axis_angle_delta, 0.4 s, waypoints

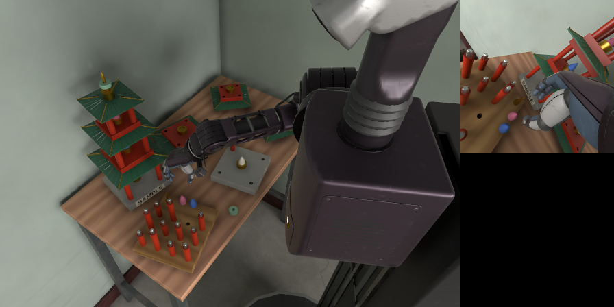R 394 -247 944, -1 -1 -100, 99 -11 0, 39, tips 12 13 104, 20 65 106, 5 65 105, -8 34 56, -18 32 50. Base. Camera 171 329 1703, 10 -67 -74, -99 -14 0

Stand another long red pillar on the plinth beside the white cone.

position: 2.4 4.8 -1.5; rotation: 0.09 -0.05 0.99 6.8; thumb: 0.0 0.0 0.0; middle: 0.0 0.0 0.0; ring: 0.0 0.0 -0.1; little: 0.0 0.0 0.0
base: 0.0 0.0 0.0
